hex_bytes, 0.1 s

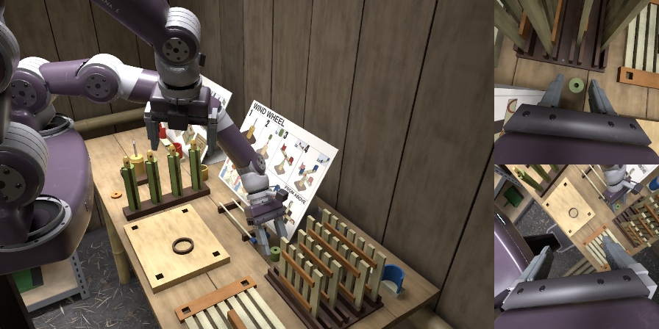R -123 336 646, -10 95 31, 99 10 -1, 94. L 69 706 766, 28 82 -49, -86 -1 -51, 48. Base. Camera 747, 0 51 86, 100 1 0

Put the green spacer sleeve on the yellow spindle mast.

8008008008008008000007F880683580380480C7D2800800800
